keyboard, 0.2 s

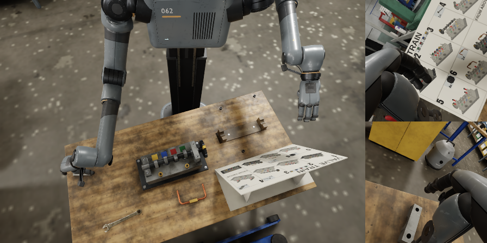R -461 934 204, 0 100 -1, -100 0 8, 71, tips 17 -13 122, 29 105 124, 6 44 75, -13 41 67. L 478 765 406, 25 94 -24, 20 20 96, 46, tips 17 -16 123, 26 -78 124, 6 -78 125, -15 -78 121. Base. Camera 1819, 0 90 43, 100 0 0

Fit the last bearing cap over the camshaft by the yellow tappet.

R> a4 f7
